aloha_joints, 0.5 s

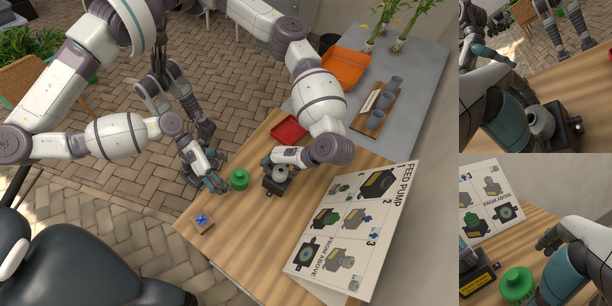R joints 17 74 -27 141 3 -66 135, 545 -304 943, 52 44 -74, 64 -77 0, 108, tips 21 -6 153, 30 122 155, 6 122 154. L joints 101 -6 -91 44 116 -101 -118, 710 -186 948, 1 0 -100, 98 20 1, 51, tips 22 -22 153, 31 -94 155, 6 -93 154. Torso joints 499. Base. Camera 820 -619 1674, -35 45 -82, 81 58 -3
[1.763, -0.098, -1.594, 0.768, 2.021, -1.756, -2.051, 0.43, 0.022, -0.022, 0.153, 0.031, -0.094, 0.155, 0.006, -0.093, 0.154, 0.292, 1.286, -0.475, 2.457, 0.050, -1.150, 2.364, 0.91, 0.021, -0.006, 0.153, 0.030, 0.122, 0.155, 0.006, 0.122, 0.154, 0.499, 0.000, 0.000, 0.000]

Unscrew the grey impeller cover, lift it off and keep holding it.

[1.758, 0.209, -1.598, 1.249, 1.978, -1.079, -1.044, 0.30, 0.024, -0.056, 0.144, 0.030, -0.070, 0.148, 0.006, -0.079, 0.150, 0.294, 1.286, -0.474, 2.457, 0.052, -1.151, 2.363, 0.91, 0.021, -0.006, 0.153, 0.030, 0.122, 0.155, 0.006, 0.122, 0.154, 0.499, 0.000, 0.000, 0.000]
